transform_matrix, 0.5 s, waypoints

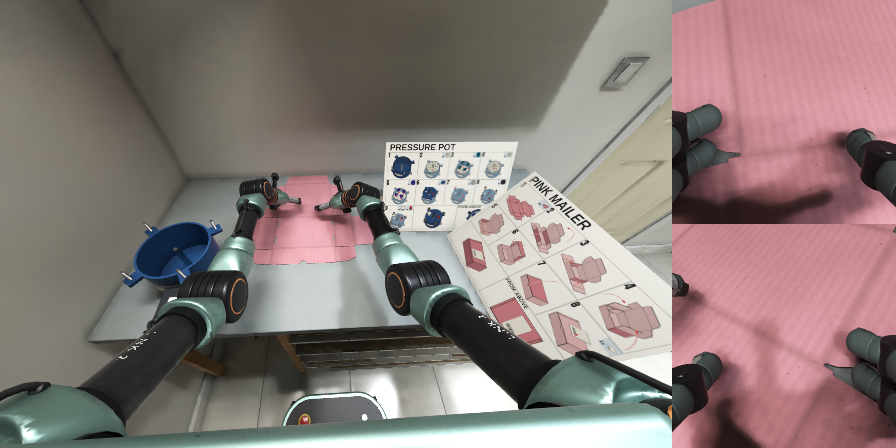R 770 -3 828, 59 47 -66, 56 -82 -9, 75, tips 0 -46 146, 12 44 147, -12 48 147. L 789 152 827, 63 -20 -75, -21 -97 8, 74, tips 0 45 145, 12 -44 146, -12 -48 147. Base. Head -3 48. Camera 132 -3 1421, 67 -3 -75, -5 -100 0
right matrix: 0.585 0.560 0.587 0.770 0.317 -0.824 0.470 -0.003 0.747 -0.089 -0.659 0.828; gripper: 0.075; thumb: 0.000 -0.046 0.146; index: 0.012 0.044 0.147; middle: -0.012 0.048 0.147
left matrix: 0.746 -0.213 0.631 0.789 -0.110 -0.974 -0.198 0.152 0.657 0.078 -0.750 0.827; gripper: 0.074; thumb: 0.000 0.045 0.145; index: 0.012 -0.044 0.146; middle: -0.012 -0.048 0.147
base: 0.000 0.000 0.000
head: -0.051 0.839

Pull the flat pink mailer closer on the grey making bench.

right matrix: 0.578 0.683 0.446 0.721 0.457 -0.724 0.517 -0.021 0.676 -0.095 -0.730 0.824; gripper: 0.072; middle: -0.012 0.042 0.147
left matrix: 0.750 -0.294 0.592 0.764 -0.170 -0.952 -0.256 0.133 0.639 0.092 -0.764 0.823; gripper: 0.071; thumb: 0.000 0.046 0.145; middle: -0.012 -0.041 0.147
